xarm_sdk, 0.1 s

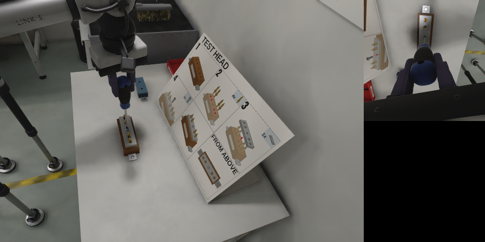R 689 -165 224, 1 -1 -100, -84 -54 0, 31. Camera 764 -582 617, 13 63 -77, 99 -5 13
arm.set_servo_cartesian([688.9, -164.9, 223.9, -179.8, -0.5, -57.5])
arm.set_gripper_position(239)

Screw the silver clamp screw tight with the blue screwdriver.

arm.set_servo_cartesian([688.9, -164.9, 219.9, -179.7, 0.0, -87.5])
arm.set_gripper_position(168)
